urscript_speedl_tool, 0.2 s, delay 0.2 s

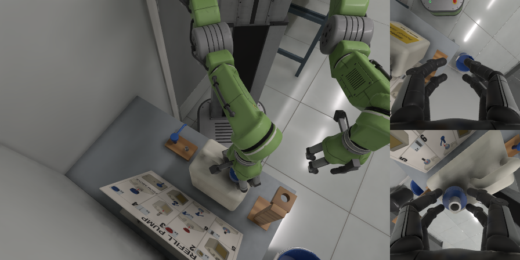R 98 673 186, -1 100 0, -38 0 93, 45, tips 19 -31 146, 18 30 146, -18 30 147, -18 -31 146. L 319 628 193, 0 100 0, 100 0 -3, 32, tips 18 24 147, 18 -24 147, -18 -24 147, -18 24 147. Base. Camera 1657, -3 90 43, 100 4 0

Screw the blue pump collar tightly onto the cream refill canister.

speedl(in_tool([0.002, -0.001, 0.003, 0.00, 0.00, 0.03]), a=5) # right
rq_move(205) # right
set_thumb([0.000, 0.051, 0.000]) # right
set_index([0.000, -0.042, 0.000]) # right
set_middle([0.000, -0.042, 0.000]) # right
set_ring([0.000, 0.046, 0.000]) # right
speedl(in_tool([0.000, 0.000, 0.000, 0.00, 0.00, 0.00]), a=5) # left
rq_move(190) # left
set_thumb([0.000, 0.000, 0.000]) # left
set_index([0.000, 0.000, 0.000]) # left
set_middle([0.000, 0.000, 0.000]) # left
set_ring([0.000, 0.000, 0.000]) # left
set_base([0.000, 0.000, 0.00])
